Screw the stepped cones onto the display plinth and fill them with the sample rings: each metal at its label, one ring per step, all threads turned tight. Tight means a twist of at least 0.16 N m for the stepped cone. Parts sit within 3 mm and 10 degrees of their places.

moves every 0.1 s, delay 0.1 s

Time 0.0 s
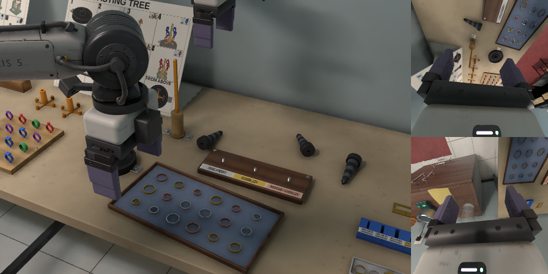C535 R470603373500600500544500590094e390548362 L502596477500600500456500410094e473553553

hold
R495500503 L493500498500498501500
R487499508500499500500 L483499494500494502500
R476499514 L469499489500490504500
R467498520499499499500 L459499485501487505500
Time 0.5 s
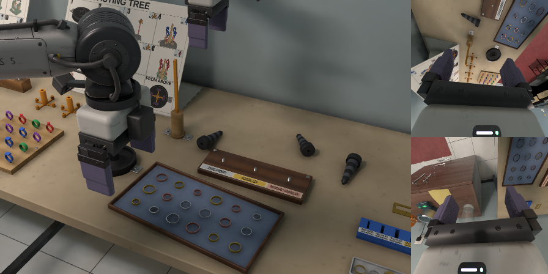C535 R466603376500600500543500590094e387549361 L497596475498600500462499408094e472554552

R462498523499498499500 L453499484501485506500
R461497523500498499500 L451498483500484506500e483516489
R462497524500498499500 L452498483500484506500e489510490
R462498524500498499500 L453498483500484506500e495505491
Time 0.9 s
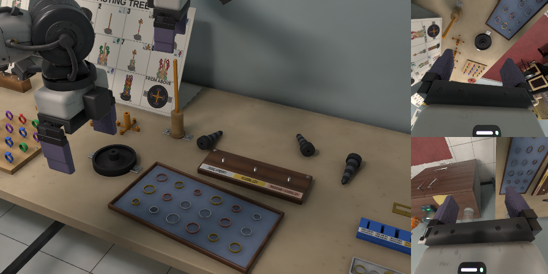C535 R448602387503600499541500591094e371551358 L474595467488599499487497401094e464562547

R467498521500498499500 L453498483501484506500e496505490
R475498515 L452498483501485506500e496506489
R485499509500499500500 L452498483500485507500e489510487
R494500504 L453497483500484507500e482514486
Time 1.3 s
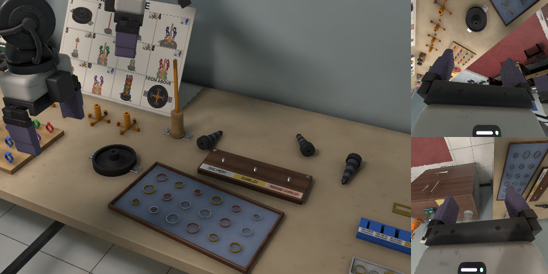C535 R437601394504600498539500592094e364551357 L455595461481598497508498400094e462564544

L458498485500486506500e487510487
L468499488500489504500e492506490
L481499493500493502500
L492499497
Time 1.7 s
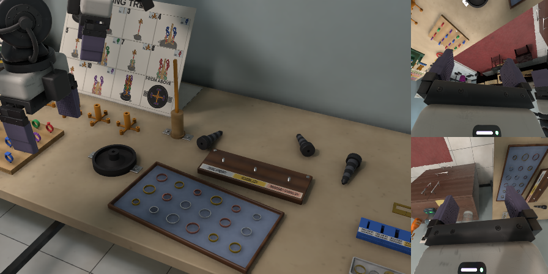C535 R437601395504600499538500592094e363551357 L438594455475597492528500404094e456569538

L499500500500500501500
hold
hold
B500500502
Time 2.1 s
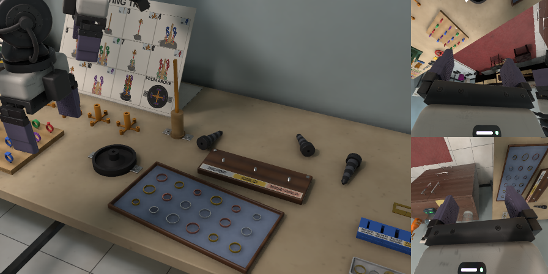C535 R437601395504600499538500592094e363551357 L438594455474596492528500404094e455569538

B502500506
B504500513
B506500520
B507500526
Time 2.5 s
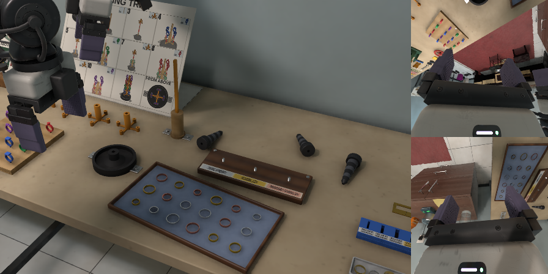C535 R440601396504600499536500593094e366551356 L440594456474596492531500405094e455569539

B509500532
B511499538
B513498544
B515498549
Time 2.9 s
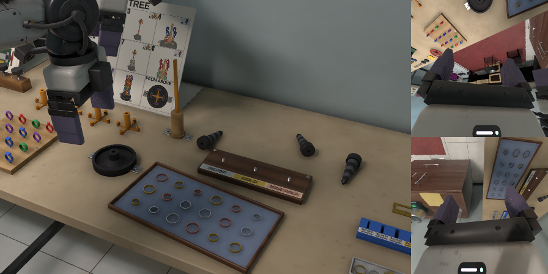C535 R455601402504600499524500597094e387551354 L447594462476596489542500409094e452569546

B518498554
B520497559
B521495564
L500500499 B523493568
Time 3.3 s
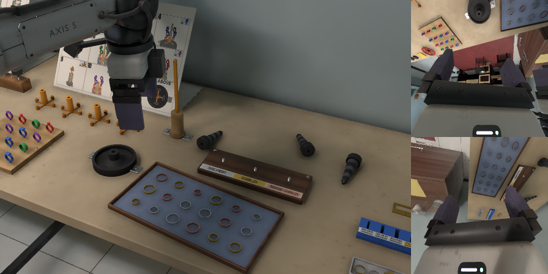C535 R475601413504600500507500600094e417551354 L457594471478596484558500418094e447569555

B525492571
B526490574
B526487578
B527485581
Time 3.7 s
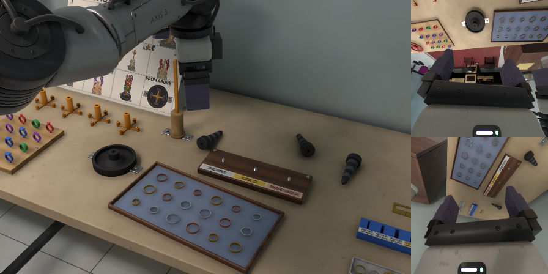C535 R498601429504600501484500599094e455551358 L467594481482596480575500433094e438569560

L500500500 B528483581
B527481582
B526479584
B525477585
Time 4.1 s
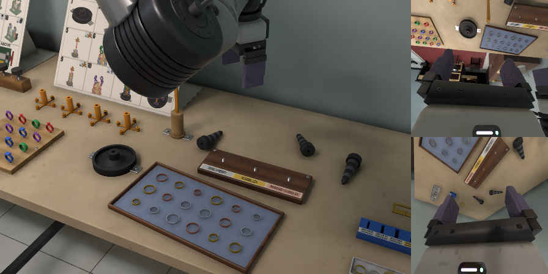C535 R518601449504600502460500592094e495551369 L476594491488596476589500454094e428569561

B524476584
B522474583
B519473583
B517474581
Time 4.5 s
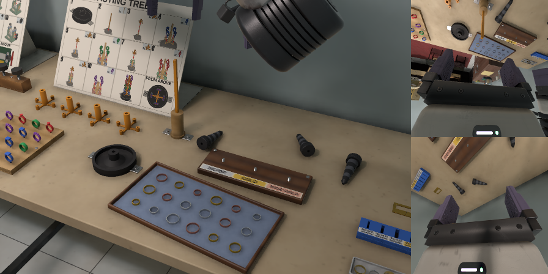C535 R532601470503600502438500578094e529551387 L480594500494596474598500478094e416569556

B515474579
B512474576
B510475573
B508476569
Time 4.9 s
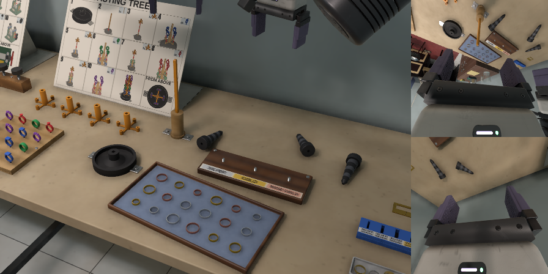C535 R538601489502600503421500562094e555551408 L480594506500596473600500501094e405569545

B506478566
B505480562
B503482556
B501484551
